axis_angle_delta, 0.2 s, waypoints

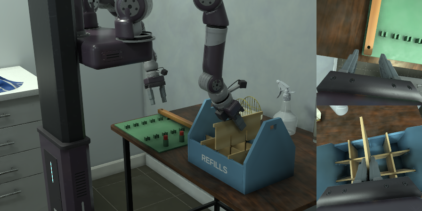R 365 -372 167, 60 -3 -80, -5 -100 0, 10. L 478 295 77, -2 -34 -94, -100 6 1, 56. Base. Camera -675 -1377 701, 54 79 -30, 82 -57 -3

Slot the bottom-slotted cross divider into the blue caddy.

right position: 0.0 -0.1 -1.2; rotation: -0.88 -0.06 -0.46 0.1; gripper: 0.0
left position: 0.0 0.0 0.0
base: 0.0 0.0 0.0
